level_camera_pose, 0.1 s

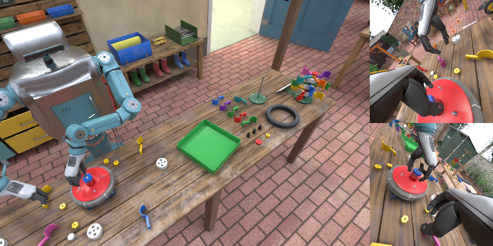R -640 793 347, 0 100 0, 99 0 -17, 34, tips 15 22 125, 24 71 125, 6 71 125. L -505 808 446, 1 100 0, 17 0 99, 28, tips 16 -17 124, 15 -76 125, 6 -44 74. Base. Camera 946, -3 72 69, 100 4 0
R340698337500600500599500483034t500500500i500500500m500500500 L374702362501600500517500599028t500500500i500500500m500500500 B500500500

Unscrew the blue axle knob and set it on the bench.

L380702366500600500517500599025t500498500
